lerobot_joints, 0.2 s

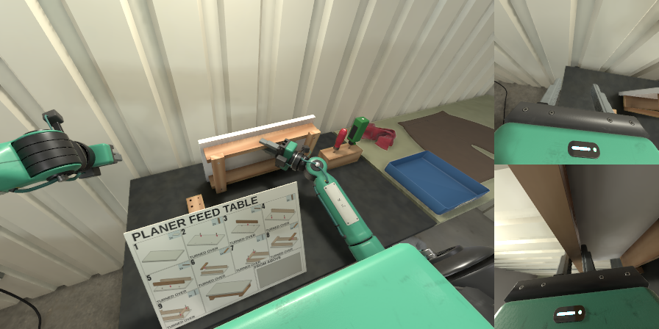R joints 6 27 2 104 -81 34 22, 649 -283 198, 79 60 10, 13 0 -99, 20. L joints 100 51 -101 120 -131 70 78, 644 211 282, 72 0 -70, -1 -100 -1, 60. Torso joints 706. Base. Head -20 45. Camera 132 -29 660, 67 -25 -70, -35 -94 0
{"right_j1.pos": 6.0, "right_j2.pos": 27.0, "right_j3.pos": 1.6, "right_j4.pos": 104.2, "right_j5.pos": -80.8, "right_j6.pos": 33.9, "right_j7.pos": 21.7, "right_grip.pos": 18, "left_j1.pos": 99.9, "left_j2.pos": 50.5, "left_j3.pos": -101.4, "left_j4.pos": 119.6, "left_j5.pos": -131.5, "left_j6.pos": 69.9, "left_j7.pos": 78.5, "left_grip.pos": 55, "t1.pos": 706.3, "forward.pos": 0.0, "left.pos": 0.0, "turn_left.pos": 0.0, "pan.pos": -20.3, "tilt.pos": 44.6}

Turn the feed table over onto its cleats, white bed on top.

{"right_j1.pos": 6.0, "right_j2.pos": 27.0, "right_j3.pos": 1.5, "right_j4.pos": 104.2, "right_j5.pos": -80.8, "right_j6.pos": 33.9, "right_j7.pos": 21.8, "right_grip.pos": 40, "left_j1.pos": 99.9, "left_j2.pos": 50.5, "left_j3.pos": -101.4, "left_j4.pos": 119.6, "left_j5.pos": -131.5, "left_j6.pos": 69.9, "left_j7.pos": 78.5, "left_grip.pos": 55, "t1.pos": 706.4, "forward.pos": -0.1, "left.pos": -0.1, "turn_left.pos": 0.0, "pan.pos": -20.3, "tilt.pos": 44.6}
